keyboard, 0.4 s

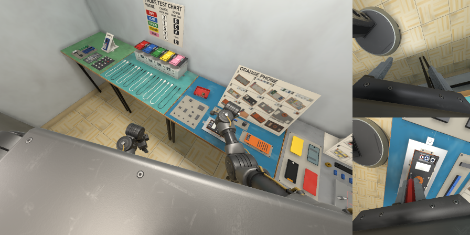R 298 742 368, 0 100 0, 12 0 99, 16. L -211 778 257, 0 100 0, -38 0 93, 94. Base. Camera 842, 0 86 51, 100 0 0

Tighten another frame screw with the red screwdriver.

R> w1 q44 x15
